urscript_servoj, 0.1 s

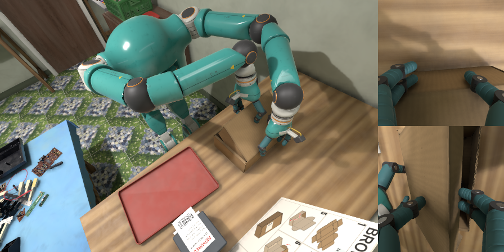R joints 127 22 -78 71 91 -89 -104, 536 109 971, 21 0 -98, -98 -1 -21, 50, tips 0 -33 144, 12 35 146, -12 35 146. L joints 115 45 -87 64 -79 77 -53, 652 115 889, 10 -7 -99, -11 -99 6, 75, tips 0 46 145, 12 -46 147, -12 -46 147. Torso joints 403. Base. Camera 778 -247 1523, -53 25 -81, 61 78 -16
servoj([2.2215, 0.3861, -1.3577, 1.2446, 1.5903, -1.5539, -1.8148]) # right
rq_move(153) # right
set_thumb([0.000, -0.033, 0.144]) # right
set_index([0.012, 0.035, 0.146]) # right
set_middle([-0.012, 0.035, 0.146]) # right
servoj([2.0157, 0.7822, -1.5118, 1.1133, -1.3853, 1.3447, -0.9258]) # left
rq_move(104) # left
set_thumb([0.000, 0.046, 0.145]) # left
set_index([0.012, -0.046, 0.147]) # left
set_middle([-0.012, -0.046, 0.147]) # left
set_torso([0.403])
set_base([0.000, 0.000, 0.0000])

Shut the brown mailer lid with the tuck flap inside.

servoj([2.2173, 0.3880, -1.3614, 1.2506, 1.5834, -1.5467, -1.8111]) # right
rq_move(158) # right
set_thumb([0.000, -0.033, 0.146]) # right
set_index([0.012, 0.032, 0.146]) # right
set_middle([-0.012, 0.033, 0.146]) # right
servoj([2.0159, 0.7832, -1.5118, 1.1154, -1.3854, 1.3449, -0.9276]) # left
rq_move(103) # left
set_thumb([0.000, 0.046, 0.146]) # left
set_middle([-0.012, -0.046, 0.146]) # left
